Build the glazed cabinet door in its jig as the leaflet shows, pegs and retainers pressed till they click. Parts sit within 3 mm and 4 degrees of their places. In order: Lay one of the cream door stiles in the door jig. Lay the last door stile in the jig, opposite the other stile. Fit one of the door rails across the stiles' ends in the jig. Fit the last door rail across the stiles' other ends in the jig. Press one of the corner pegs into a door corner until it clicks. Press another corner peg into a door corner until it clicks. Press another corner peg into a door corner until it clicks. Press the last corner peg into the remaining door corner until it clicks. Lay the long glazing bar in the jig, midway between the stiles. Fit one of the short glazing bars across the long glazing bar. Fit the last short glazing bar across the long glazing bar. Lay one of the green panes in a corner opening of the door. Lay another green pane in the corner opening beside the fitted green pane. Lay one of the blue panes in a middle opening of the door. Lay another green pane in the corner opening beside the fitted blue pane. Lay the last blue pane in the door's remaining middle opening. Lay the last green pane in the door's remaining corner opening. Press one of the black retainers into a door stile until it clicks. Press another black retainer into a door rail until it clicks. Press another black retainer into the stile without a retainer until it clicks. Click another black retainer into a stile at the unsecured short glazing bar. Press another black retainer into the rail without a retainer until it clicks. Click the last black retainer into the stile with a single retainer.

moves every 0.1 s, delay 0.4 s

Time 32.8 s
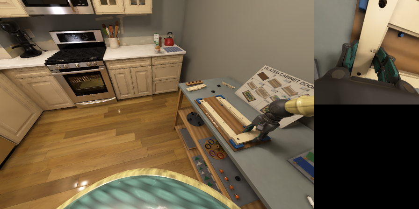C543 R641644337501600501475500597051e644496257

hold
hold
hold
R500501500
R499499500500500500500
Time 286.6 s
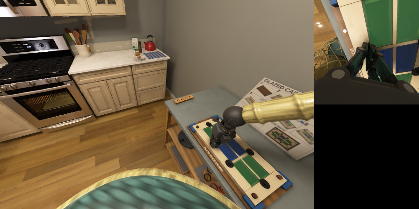C543 R577641324500600501599501489007e641499267

R500500500
R500499500500500500531
R500492501
R499483501
R498469501e502490478
R498457502e503488470
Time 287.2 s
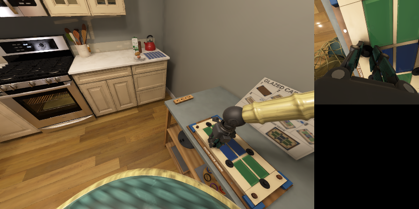C543 R577641324500600501599501489028e641498267

R496450505e501487469
R493449509e497487476
R487458518e491488494
R482470525e486490511
R480485528e483493523
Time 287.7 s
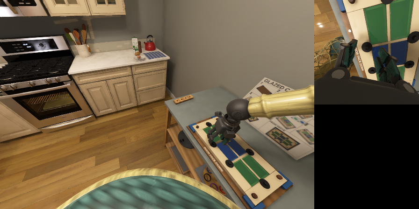C543 R576626324500600501599501489059e641493254

R482496525e484496526
R487500518e488499520
R492500511e493500512
R496500504
hold
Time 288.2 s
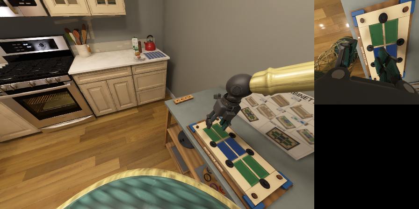C543 R568609335500600501599500489059e635488259

hold
hold
hold
hold
hold
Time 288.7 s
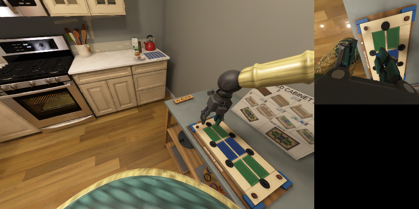C543 R565609339499600501599501489059e633487262

hold
hold
hold
hold
hold
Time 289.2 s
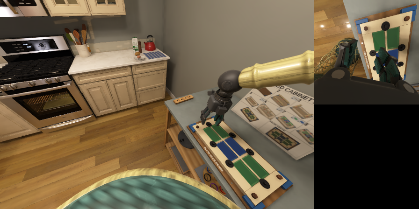C543 R565609339499600501599501489059e633487262

hold
hold
hold
hold
hold
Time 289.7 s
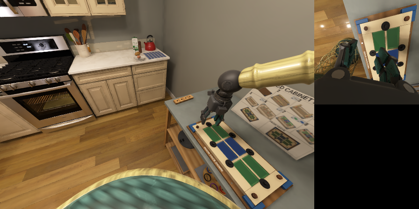C543 R565609339499600501599501489059e633487262

done
